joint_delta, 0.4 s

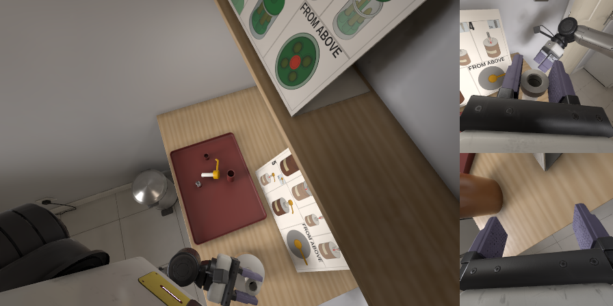R joints -41 2 32 115 65 -79 128, 151 -326 114, 37 56 -74, 37 -82 -44, 94. L joints -49 -5 -29 134 60 -57 94, 135 -85 316, 28 -96 -9, -96 -28 0, 37. Torso joints 729. Base. Head 33 69. Camera 207 30 892, 31 20 -93, 54 -84 0

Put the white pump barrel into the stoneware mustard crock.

R500500500499500500499500 L520512520421569529426463 B500500500
